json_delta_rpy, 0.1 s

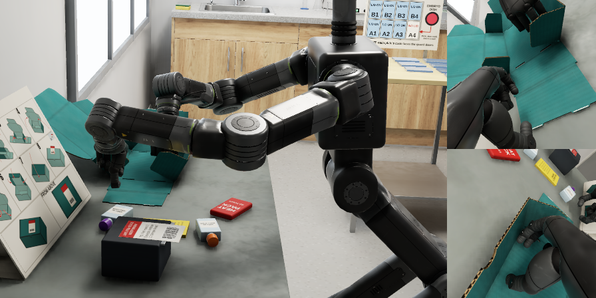R 454 53 869, 0 -2 -100, -3 100 -2, 53, tips 15 13 125, 23 81 125, 6 81 125, -10 40 66, -21 39 60. L 564 257 895, 0 -6 -100, -3 100 -6, 30, tips 16 -16 107, 16 -78 108, 6 -44 74, -10 -40 66, -22 -39 60. Base. Camera 332 1827 1490, -1 -95 -30, -100 -1 4

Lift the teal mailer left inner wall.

{"right": {"position": {"x": -4.7, "y": -2.0, "z": 0.1}, "index": {"index_x": 0.8, "index_y": 0.4, "index_z": 0.9}}}
